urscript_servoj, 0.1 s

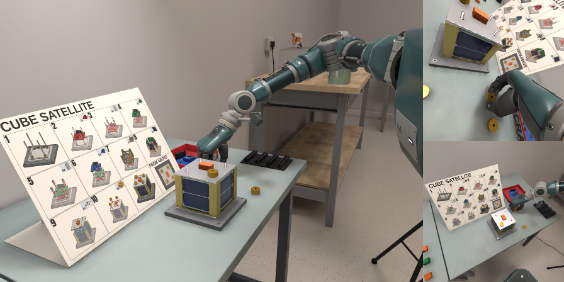R joints 97 69 -122 102 102 -29 -23, 514 -257 22, 0 0 -100, 71 71 0, 18, tips 15 30 124, 24 63 125, 6 63 125, -10 41 65, -22 39 59. Torso joints 630. Base. Camera 269 620 420, 26 -91 -31, -96 -27 -1
servoj([1.7001, 1.2122, -2.1354, 1.7858, 1.7754, -0.5084, -0.4001])
rq_move(207)
set_thumb([0.015, 0.030, 0.124])
set_index([0.024, 0.063, 0.125])
set_middle([0.006, 0.063, 0.125])
set_ring([-0.010, 0.041, 0.065])
set_little([-0.022, 0.039, 0.059])
set_torso([0.630])
set_base([0.000, 0.000, 0.0000])

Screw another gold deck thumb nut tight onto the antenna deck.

servoj([1.7950, 1.2341, -2.1117, 1.8159, 1.8451, -0.6243, -0.4756])
rq_move(249)
set_thumb([0.016, 0.042, 0.120])
set_index([0.023, 0.057, 0.123])
set_middle([0.006, 0.057, 0.122])
set_ring([-0.010, 0.041, 0.062])
set_little([-0.021, 0.040, 0.056])
set_torso([0.628])
set_base([0.000, 0.000, -0.0005])
